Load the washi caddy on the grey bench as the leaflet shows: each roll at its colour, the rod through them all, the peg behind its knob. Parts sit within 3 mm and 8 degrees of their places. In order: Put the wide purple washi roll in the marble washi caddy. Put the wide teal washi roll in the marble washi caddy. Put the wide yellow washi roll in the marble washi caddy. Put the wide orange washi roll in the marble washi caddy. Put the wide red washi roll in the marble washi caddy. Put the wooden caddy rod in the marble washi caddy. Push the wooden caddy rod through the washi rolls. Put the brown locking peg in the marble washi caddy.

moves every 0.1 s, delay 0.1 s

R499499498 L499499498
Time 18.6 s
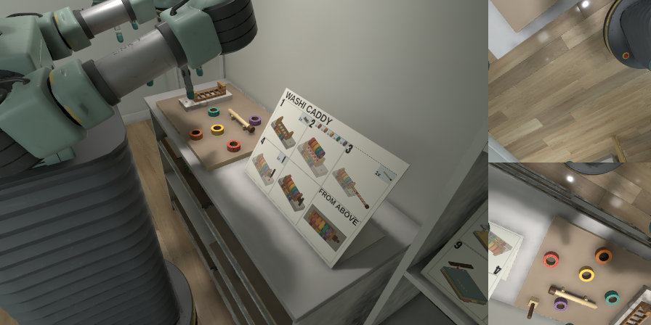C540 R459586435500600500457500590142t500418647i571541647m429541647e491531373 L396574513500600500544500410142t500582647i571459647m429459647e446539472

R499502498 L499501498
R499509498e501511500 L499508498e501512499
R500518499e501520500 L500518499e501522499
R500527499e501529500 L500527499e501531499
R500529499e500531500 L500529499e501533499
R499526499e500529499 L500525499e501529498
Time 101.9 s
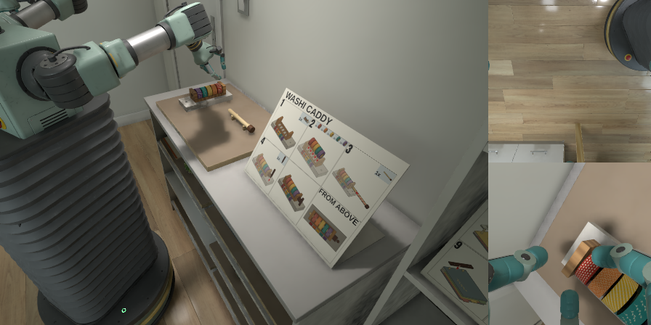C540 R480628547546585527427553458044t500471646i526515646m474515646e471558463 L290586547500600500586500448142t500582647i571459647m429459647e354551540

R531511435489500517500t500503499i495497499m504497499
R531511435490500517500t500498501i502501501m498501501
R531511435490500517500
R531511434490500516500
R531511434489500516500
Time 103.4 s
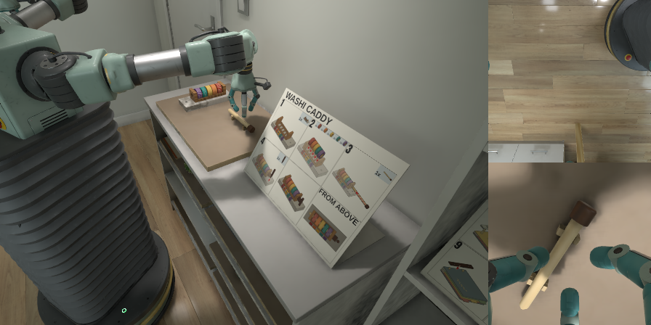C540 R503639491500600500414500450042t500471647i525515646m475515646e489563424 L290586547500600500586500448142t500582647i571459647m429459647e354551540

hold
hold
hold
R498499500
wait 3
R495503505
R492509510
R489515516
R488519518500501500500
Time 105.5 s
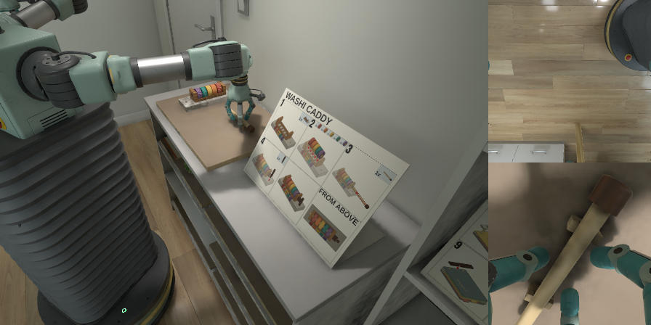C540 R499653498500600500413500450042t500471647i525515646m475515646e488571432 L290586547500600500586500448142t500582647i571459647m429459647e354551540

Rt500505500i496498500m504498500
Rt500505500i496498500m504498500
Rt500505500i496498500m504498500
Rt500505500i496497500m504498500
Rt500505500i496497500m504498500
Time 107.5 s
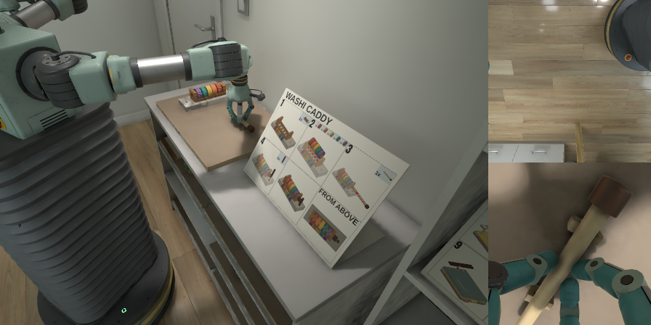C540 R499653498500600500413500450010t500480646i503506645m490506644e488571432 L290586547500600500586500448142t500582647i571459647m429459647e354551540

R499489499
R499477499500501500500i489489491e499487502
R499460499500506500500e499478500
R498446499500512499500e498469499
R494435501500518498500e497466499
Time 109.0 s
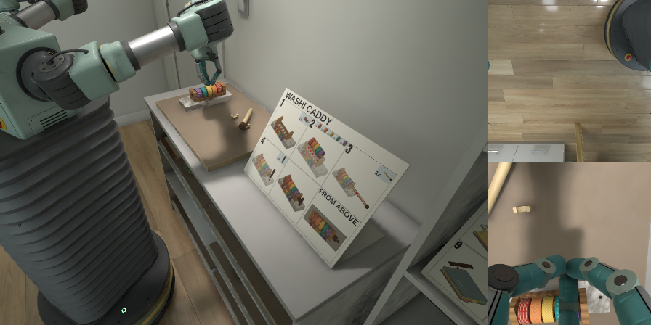C540 R465618511506600496402506520002t500488647i505503647m491505647e480550446 L290586547500600500586500448142t500582647i571459647m429459647e354551540

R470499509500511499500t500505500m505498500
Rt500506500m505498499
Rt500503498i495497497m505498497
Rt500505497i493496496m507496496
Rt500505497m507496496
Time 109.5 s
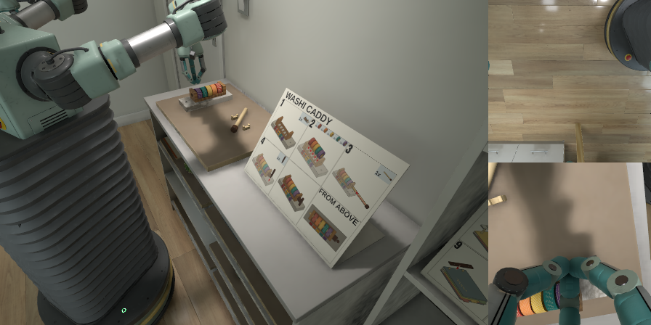C540 R458618514506600495405507529000t500492647i505503648m493504647e477550451 L290586547500600500586500448142t500582647i571459647m429459647e354551540

hold
hold
R507503496500500501500t500504498i495497497m506497497
R517508492501500502500t500496499i502501498m499501498
R532515486501500504500t500486500i513507499m489507499
R543521481502500506500t500485499i517509499m484509499
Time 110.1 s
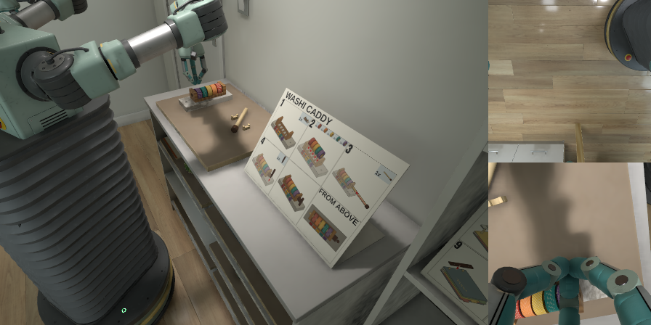C540 R460620513505600495404506529001t500490646i506504647m492504647e479552448 L290586547500600500586500448142t500582647i571459647m429459647e354551540

R551525478502500507500t500486500m486508500
R554527477502500508500t500493500
R555528477502500508500
R555528477502500507500
R555528477502500507500
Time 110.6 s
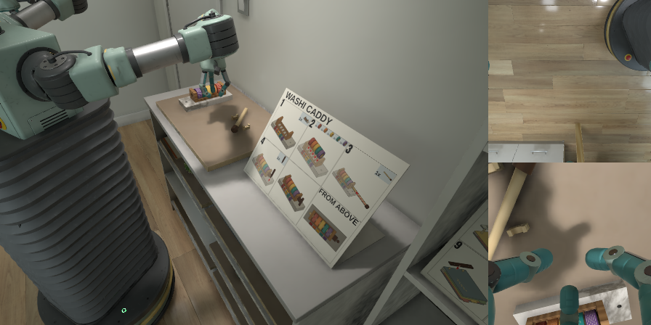C540 R479630505495600498404496529035t500474647i522512646m477513646e486561435 L290586547500600500586500448142t500582647i571459647m429459647e354551540

R553527477502500507500i500501500
R546523480502500506500
R536518484502500505500
R523511489
hold
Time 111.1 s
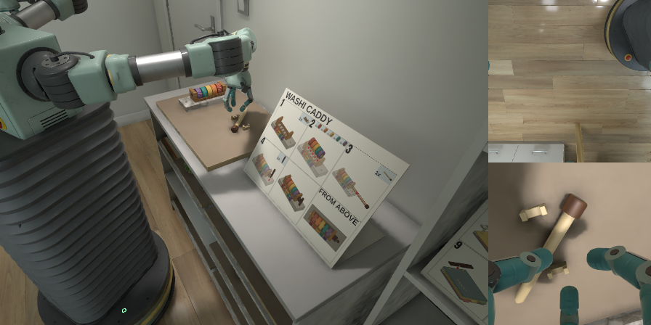C540 R498640497486599501405487529036t500474647i522513646m477513646e489568428 L290586547500600500586500448142t500582647i571459647m429459647e354551540

hold
R500499499
hold
hold
R497505504
R495512508
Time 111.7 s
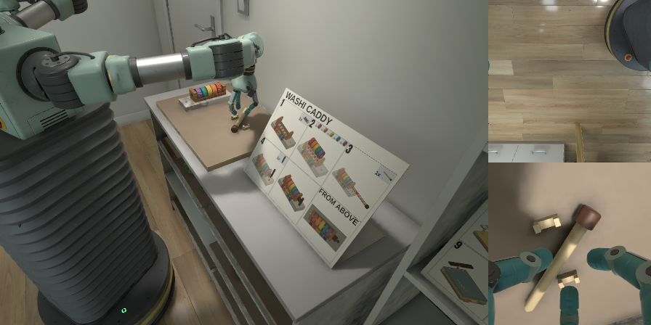C540 R500641496486599501405486529036t500474647i522513646m477513646e489568428 L290586547500600500586500448142t500582647i571459647m429459647e354551540

R493519510
R493521510
R494520507
R495517504
R496516501
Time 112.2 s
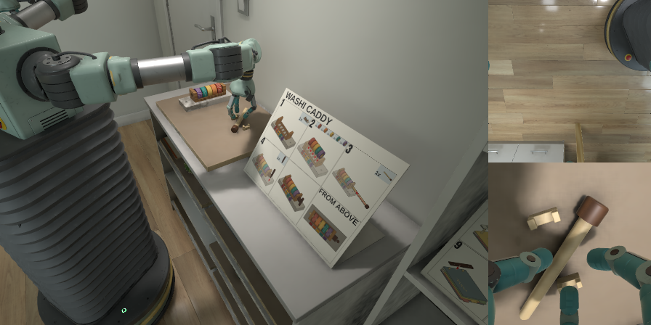C540 R498648499486599501405486529036t500474647i522513646m477513646e488573433 L290586547500600500586500448142t500582647i571459647m429459647e354551540

R496514500
R497513499
R497510499
R498507499
R498503499
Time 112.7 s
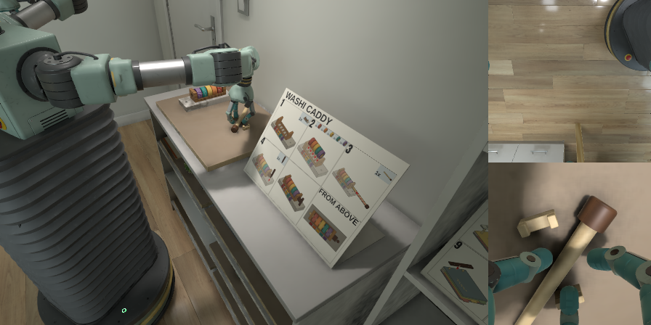C540 R497654500486599501405486529036t500474647i522513646m477513646e488576433 L290586547500600500586500448142t500582647i571459647m429459647e354551540

hold
Rt500504500i497498500m503499500
Rt500505500m504498500
Rt500505500i496498500
Rt500505500i496498500m504498500
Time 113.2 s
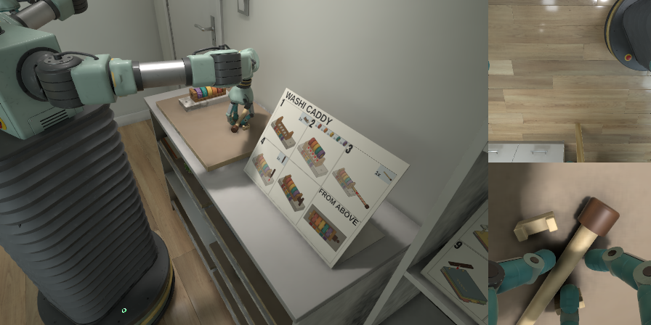C540 R497655500486599501405486529029t500479647i520512646m480511646e488576433 L290586547500600500586500448142t500582647i571459647m429459647e354551540

Rt500505500i496498500m504498500
Rt500505500i496497500
Rt500499500i496497500m504498500
Rt500499499i496497500m499500500
Ri495496500
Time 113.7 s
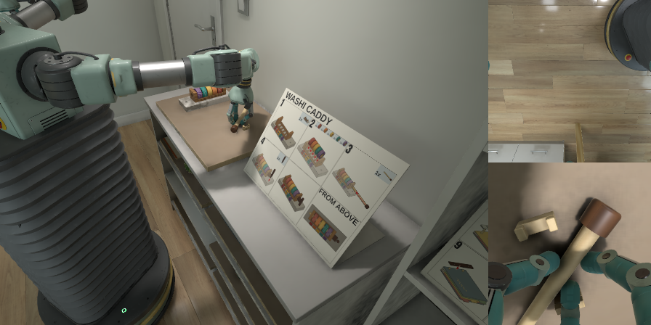C540 R497655500486599501405486529022t500480647i515510647m484510647e488576433 L290586547500600500586500448142t500582647i571459647m429459647e354551540

Ri495496499
Ri495496499
Ri494496499
Rt500501500
Ri495496499
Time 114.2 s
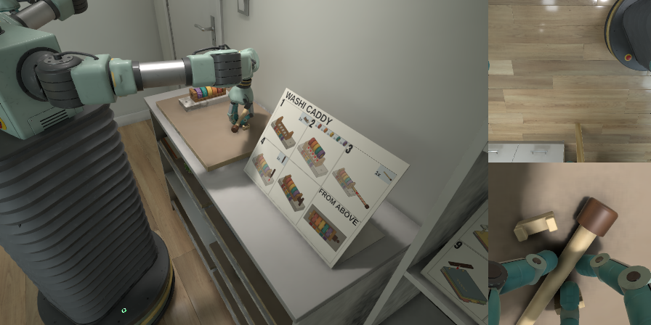C540 R497655500486599501405486529020t500479647i510508648m482510647e488576433 L290586547500600500586500448142t500582647i571459647m429459647e354551540

Rt500501500i495495499
Ri495495499
Rt500504498i496496497m503498499
Rt500509496i491492493m509494496
Rt500514494i485489489m515491492
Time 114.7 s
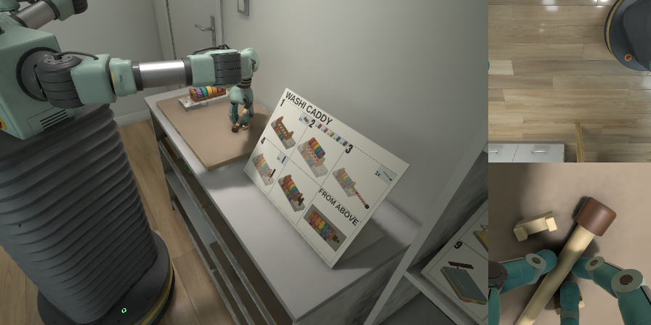C540 R497655500486599501405486529015t500479647i505506646m485509646e488576433 L290586547500600500586500448142t500582647i571459647m429459647e354551540

Rt500515494i486489489m514492492
R499497499
R499489499i489489491m508495495
R499478499500501499500
R499461499500503499500
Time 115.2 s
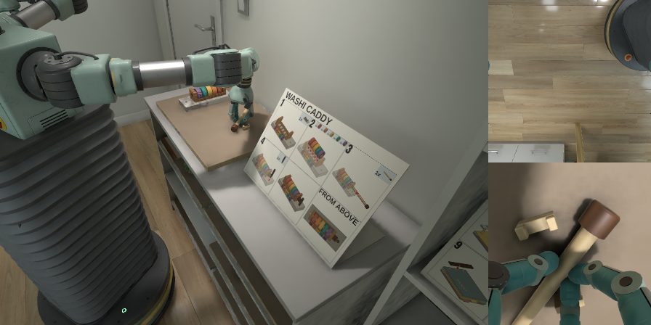C540 R497653500486599501405486529009t500481647i502506645m490506643e488575433 L290586547500600500586500448142t500582647i571459647m429459647e354551540

R498447499499506498500
R495434501498508497500
R491429502498510496500
R479432505497512496500
R466441509497513496500e492465509
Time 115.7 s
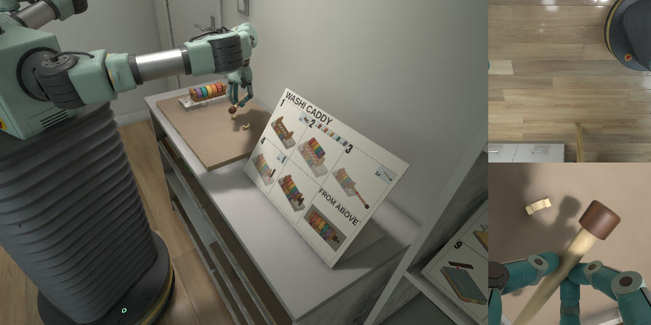C540 R495630500490599501408490539009t500481647i502506645m490506643e488562431 L290586547500600500586500448142t500582647i571459647m429459647e354551540

R450456513497514496500e490471517
R438472517497514495500
R430485519497513496500
R427493520497512496500
R426496520498512496500
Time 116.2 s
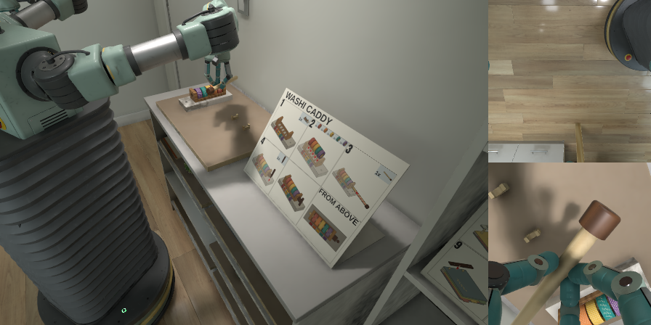C540 R473619508495600498416497555009t500481647i502506645m490506643e484554439 L290586547500600500586500448142t500582647i571459647m429459647e354551540

R425498520498512496500
R425498521498512496500
R425499521498512497500
R425499521498512497500
R426501520498512497500
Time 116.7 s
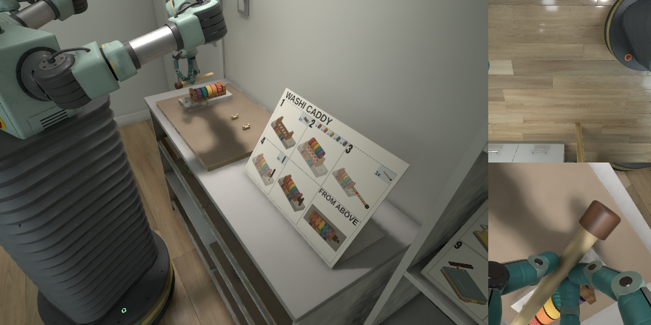C540 R445619517500600495426503567009t500481647i502506645m490506643e475553456 L290586547500600500586500448142t500582647i571459647m429459647e354551540

R429507519498513496500
R434515517497513496500
R447523514498513496500
R461529510498511497500
R475534506499510497500
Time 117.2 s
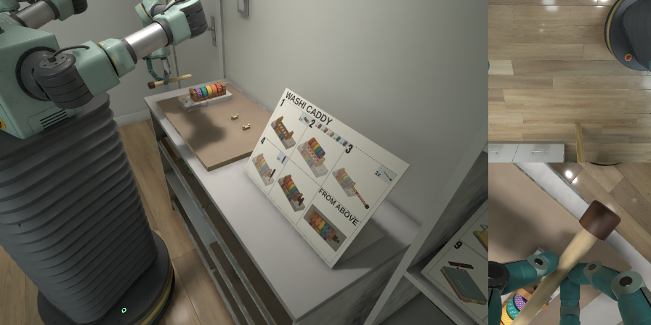C540 R422625525504599491439510579009t500481647i502506645m490506643e461557474 L289587548500600500586500448142t500582647i571459647m429459647e354551540

R485537503499508498500
R492539500499508498500
R496540499499507498500
R498538499499506498500i491488492
R500533499500505498500
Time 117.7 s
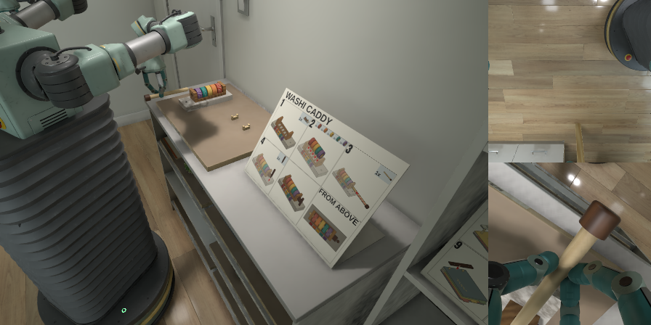C540 R418640526506599488448513584009t500481647i502506645m490506643e458567479 L290586547500600500586500448142t500582647i571459647m429459647e354551540

R500523499
R500512499500502499500
hold
hold
R500499498
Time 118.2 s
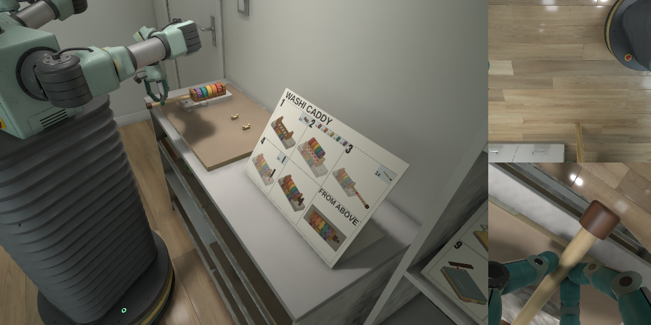C540 R418646526507599488451514586009t500481647i502506645m490506643e457571480 L290586547500600500586500448142t500582647i571459647m429459647e354551540

hold
hold
hold
R501499498
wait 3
R502499501501498499500
R504500504501496499500
R507500506501496498500
R509500506
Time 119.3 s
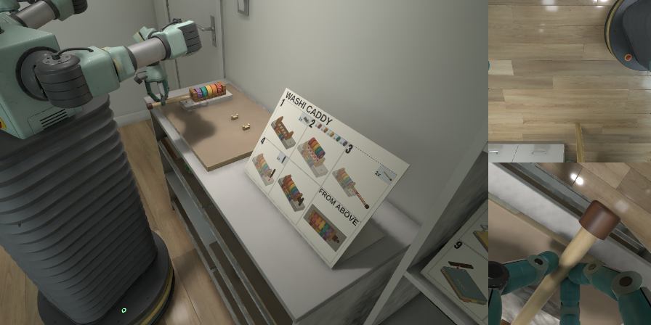C540 R419646527508599488449514585009t500481647i502506645m490506643e457571480 L290586547500600500586500448142t500582647i571459647m429459647e354551540

R511499506
R512499506
R514499507
R517499509
R520498511
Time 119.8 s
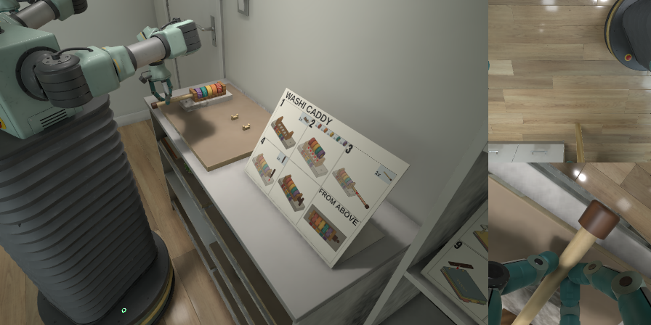C540 R424647530509599489448515584009t500481647i502506645m490506643e457570480 L290586547500600500586500448142t500582647i571459647m429459647e354551540

R521498512
R521498511
R519499510501499500500
R513499506
R508499503
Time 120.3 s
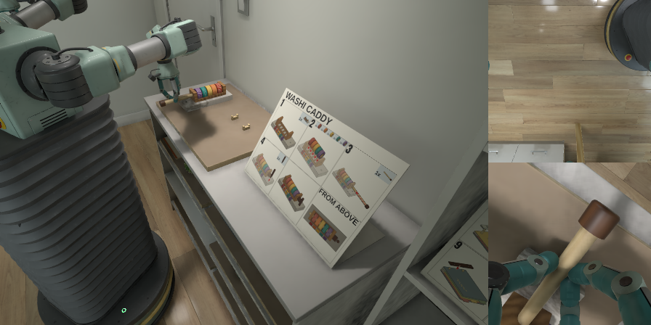C540 R431647534509599489447514584009t500481647i502506645m490506643e457570480 L290586547500600500586500448142t500582647i571459647m429459647e354551540

hold
hold
hold
hold
Rt500507497i496494497m504497498
Rt500499500i499500500m501500500
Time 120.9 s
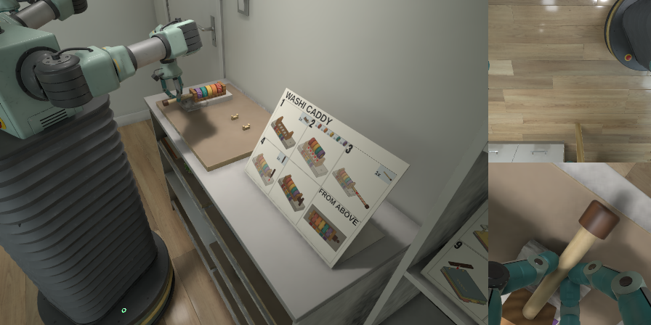C540 R433647535510599489447514584009t500480647i502506645m490506643e457570479 L290586547500600500586500448142t500582647i571459647m429459647e354551540

Rt500498500i501501500m499501500
Rt500498500i502501500m497501500
Rt500497500i503502500m497502500
Rt500493499i512505500m492505501
Rt500492499i519508501m489506502
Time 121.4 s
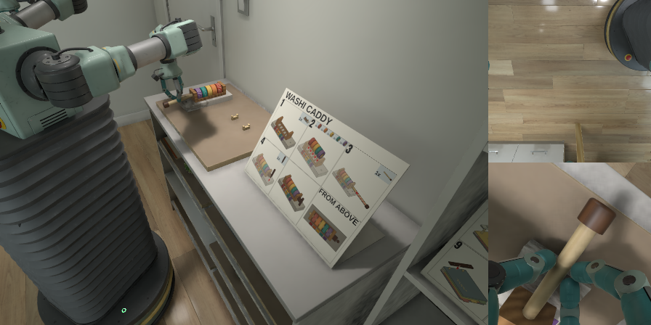C540 R433647535510599489447514584019t500475647i506509645m486508643e457570479 L290586547500600500586500448142t500582647i571459647m429459647e354551540

Rt500496500i518506502m490505503
Ri512504501
Rm496502501
R499494498t500493500i509504500m491505501
R497486497t500484500i515508501m485509501
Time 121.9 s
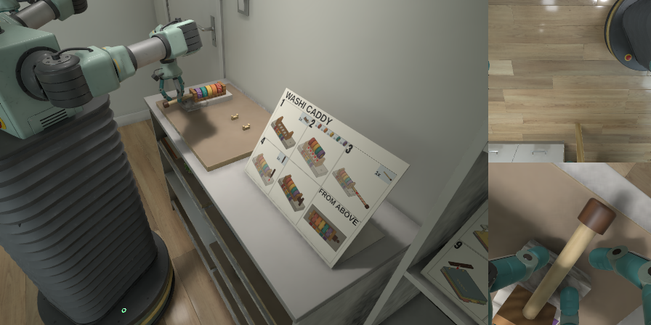C540 R433647535510599489447514584043t500470647i525515646m475514646e457570479 L290586547500600500586500448142t500582647i571459647m429459647e354551540

R495480495499496500500t500482499i517509500m484510500
R492480492499489501500t500487500m488507500
R490486490498482501500t500494500
R489492489498477501500
R489497488498475501500
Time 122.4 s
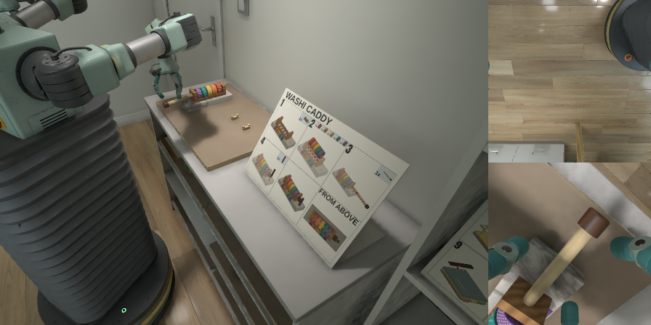C540 R430641532510599489435515575080t500452647i541524646m459524647e458566479 L290586547500600500586500448142t500582647i571459647m429459647e354551540

R489501489498475501500
R491505490499477501500
R494512492499481501500
R498516495499486501500
R503518499
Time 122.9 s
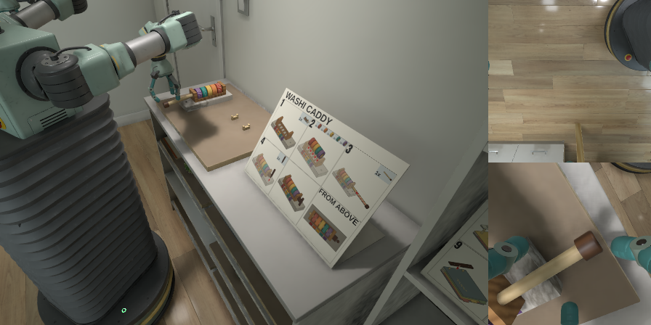C540 R427644530512599491416515553080t500452647i542524646m459524647e458566479 L290586547500600500586500448142t500582647i571459647m429459647e354551540

R507513502
R511508505
R514502507
R517498509500500501500
R519496510499500502500
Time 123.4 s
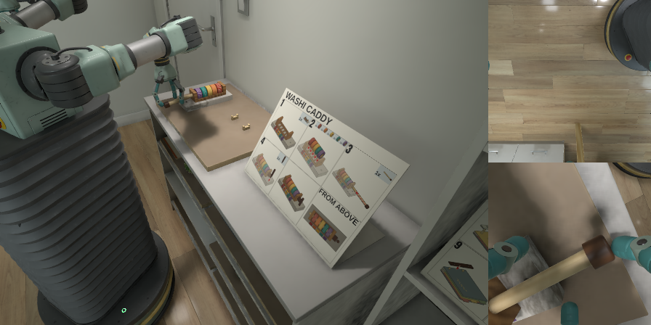C540 R430647532512599490414515550082t500452647i544525646m459524647e458568479 L290586547500600500586500448142t500582647i571459647m429459647e354551540

R520496511i497498500
R521496511499501502500
R520496511499501502500i499499500
R520496511499501502500
R520496511499500502500
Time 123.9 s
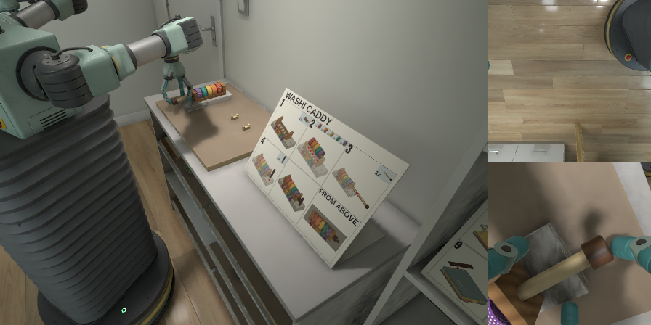C540 R438646536509599489415513550080t500452647i542524646m459524647e458568479 L290586547500600500586500448142t500582647i571459647m429459647e354551540

R515496508499500502500
R509496504
R502494500
R499490498
R499489498
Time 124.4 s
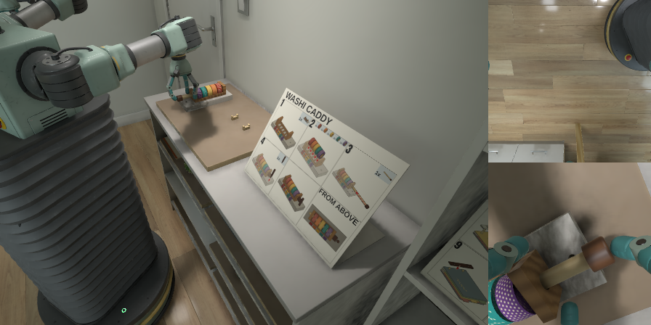C540 R442645538507599488414512550080t500452647i542524646m459524647e457568480 L290586547500600500586500448142t500582647i571459647m429459647e354551540

R499491498
hold
hold
hold
R502497499500498500500
R503497499500497500500
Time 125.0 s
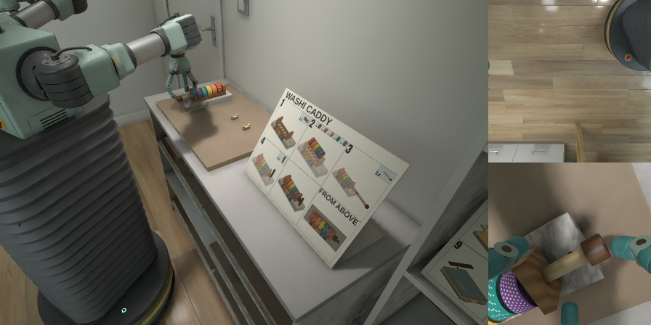C540 R442643538507599488414512550080t500452647i542524646m459524647e457567479 L290586547500600500586500448142t500582647i571459647m429459647e354551540

R507497501
R509498503
R512499506500501500500
R512499507
R512500507
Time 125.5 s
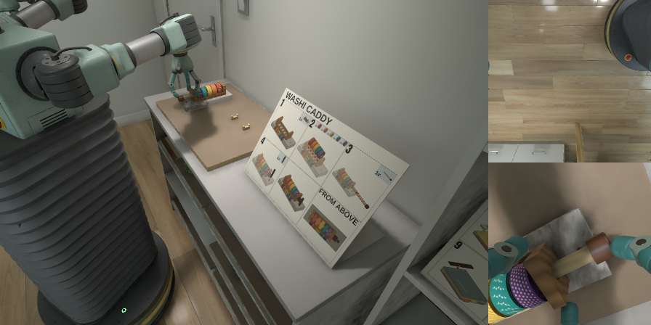C540 R445642540507599488413512549080t500452647i542524646m459524647e457567480 L290586547500600500586500448142t500582647i571459647m429459647e354551540

R511499505
R508499503
hold
hold
hold
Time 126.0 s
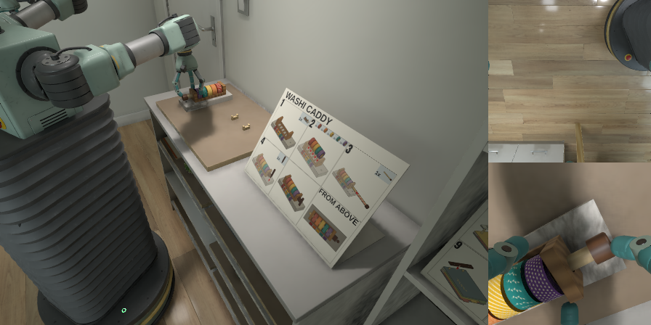C540 R448643542507599488414512549080t500452647i542524646m459524647e456567481 L290586547500600500586500448142t500582647i571459647m429459647e354551540

hold
R498499497
R496498496
R495496495
R495494495501498500500
R497495495
R498497496500498500500
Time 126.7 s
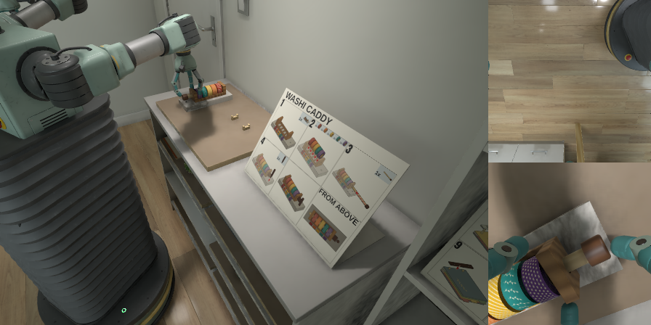C540 R447642541507599488413512548080t500452647i542524646m459524647e457566480 L290586547500600500586500448142t500582647i571459647m429459647e354551540

R500498497
hold
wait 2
R501500499
R502502500500501500500
R504504502500502500500
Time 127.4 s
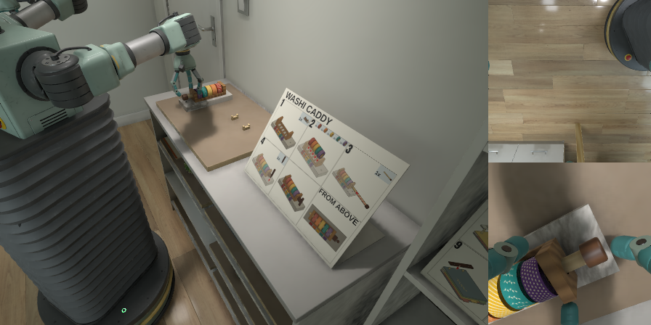C540 R447642540507599488413512547080t500452647i542524646m459524647e457566480 L290586547500600500586500448142t500582647i571459647m429459647e354551540

R505505503
R508504505
R511503506501501500500
R512502506
R511501505
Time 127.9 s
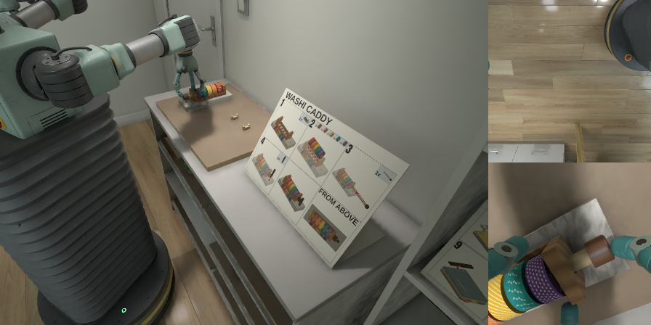C540 R450644542507599488414512549080t500452647i542524646m459524647e455569481 L290586547500600500586500448142t500582647i571459647m429459647e354551540

R509500504
R507500503500500500500
hold
R502499500
hold
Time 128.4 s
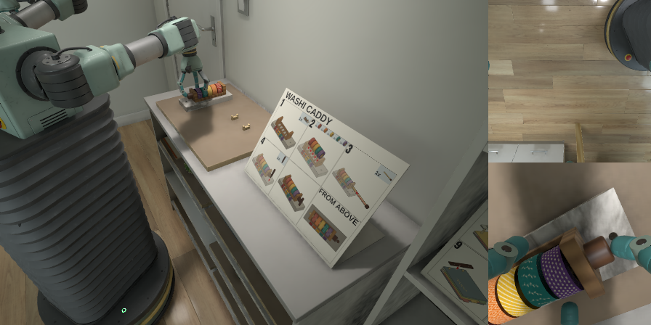C540 R453644544507599488414512549081t500452647i542524646m459524647e454570482 L290586547500600500586500448142t500582647i571459647m429459647e354551540

hold
hold
R498492497i498500500
R497485495
R503477491
R512474486501500499500
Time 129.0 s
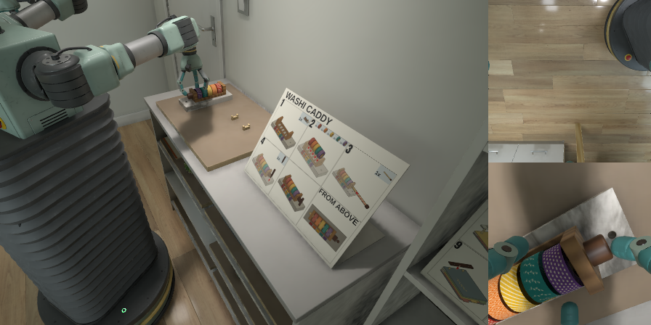C540 R453641544507599488414512549080t500452647i541524646m459524647e455567482 L290586548500600500586500448142t500582647i571459647m429459647e354551540

R529476477i500499500
R543482469502500499500t500504500i497497500m504498500
R554488463502500499500t500512500i490494500m510494500
R559493461502500499500t500512500i490494500m510494500
R561495460502500499500t500512500i490494500m510494500
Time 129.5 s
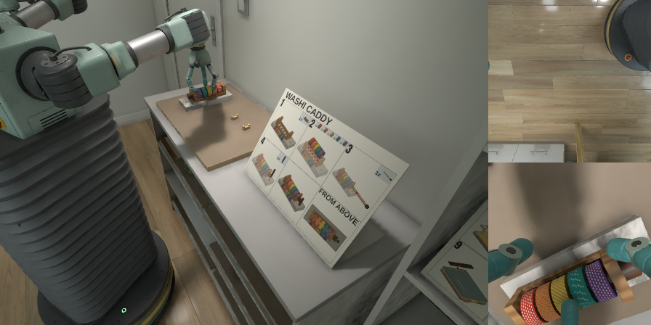C540 R468635533509599490414512549063t500461647i534520647m466520647e467561469 L290586547500600500586500448142t500582647i571459647m429459647e354551540

R561497460502500499500t500513500i490494500m511494500
R560497460502500499500t500513500i490494500m511494500
R560497460502500498500t500502500i498499500m502499500
R560497460t500505498i493496498m507496498
R560497459502500498500t500503500i497498500m504498500
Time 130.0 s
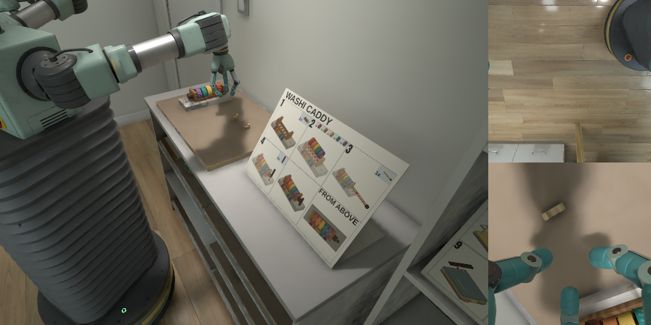C540 R491634517510599493414512550040t500473647i525514646m476514647e479560452 L290586547500600500586500448142t500582647i571459647m429459647e354551540

R560497459t500505499i496498499m505497499
R560497459502500499500t500508498i492495497m509495497
R560497460502500499500t500500501i499499500m500499500
R560497460502500498500t500502499i497498499m503498499
R560497460502500498500t500496501i502502502m496502502
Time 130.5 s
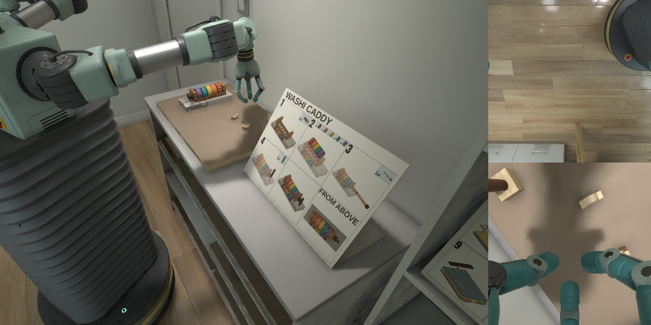C540 R514633501511599495414512550025t500479646i518510645m483510645e486561437 L290586547500600500586500448142t500582647i571459647m429459647e354551540

R558497461502500498500
R551497466
R541498472501500498500
R526498481
hold
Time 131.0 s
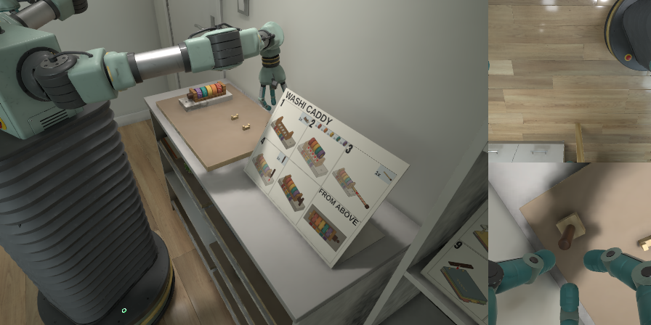C540 R533633488513599497415513550030t500477646i519512646m480511647e488563430 L290586547500600500586500448142t500582647i571459647m429459647e354551540

hold
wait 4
R498498500
R497497500
R496497501
hold
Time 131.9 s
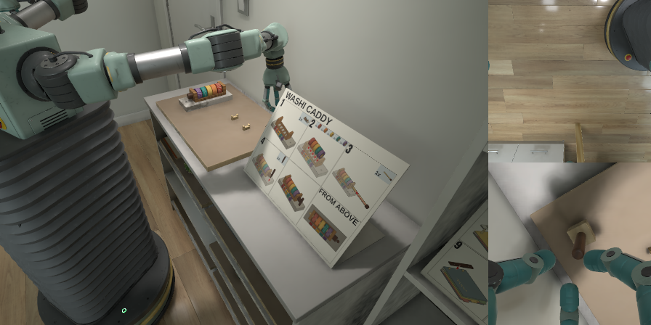C540 R534633487514599497415513550030t500477646i519512646m480511647e488563430 L290586547500600500586500448142t500582647i571459647m429459647e354551540

hold
hold
hold
R497502497
R496506496
R496511495
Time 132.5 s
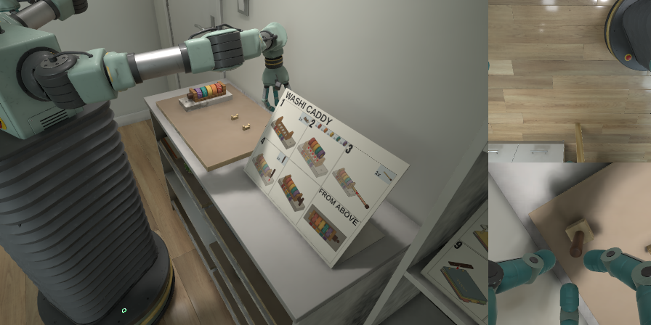C540 R534634487514599497415513550030t500477646i519512646m480511647e488564429 L290586547500600500586500448142t500582647i571459647m429459647e354551540

R496514495501500500500
R497516496
R498516498
R498514499
R498512499
